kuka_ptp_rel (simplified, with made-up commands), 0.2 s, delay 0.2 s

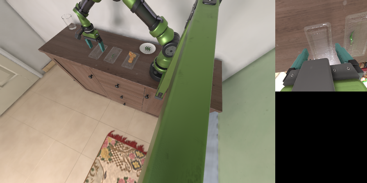R joints -13 46 -21 81 0 67 59, 506 -4 51, 0 0 -100, -100 -1 0, 94. Camera 3 442 525, 16 -41 -90, -93 -37 0

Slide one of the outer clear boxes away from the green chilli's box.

PTP_REL {A1 0.21, A2 1.03, A3 0.33, A4 0.24, A5 0.81, A6 -1.52, A7 0.25}
